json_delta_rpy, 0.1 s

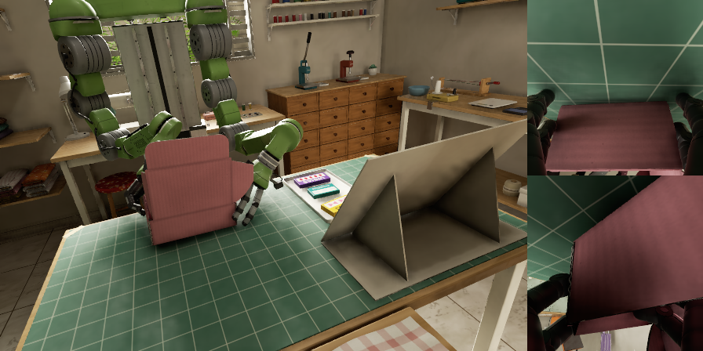R 475 -69 66, 62 -31 -72, 44 90 -1, 29, tips 18 -27 134, 18 18 130, -18 26 131, -18 -18 129. L 454 157 25, 6 -70 -71, 100 9 0, 126, tips 18 72 147, 18 -72 146, -18 -75 145, -18 74 146. Base. Camera 1206 88 453, -89 19 -41, 25 96 -9

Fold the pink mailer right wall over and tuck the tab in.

{"right": {"rotation": {"roll": -0.2, "pitch": 0.0, "yaw": -0.2}, "grip": 0.13, "thumb": {"thumb_x": -0.1, "thumb_y": 3.4, "thumb_z": -2.1}, "index": {"index_x": 0.0, "index_y": -4.6, "index_z": -1.7}, "middle": {"middle_x": 0.0, "middle_y": -4.9, "middle_z": -2.4}, "ring": {"ring_x": 0.0, "ring_y": 4.4, "ring_z": -1.5}}, "left": {"middle": {"middle_x": 0.0, "middle_y": 1.1, "middle_z": 0.6}}}
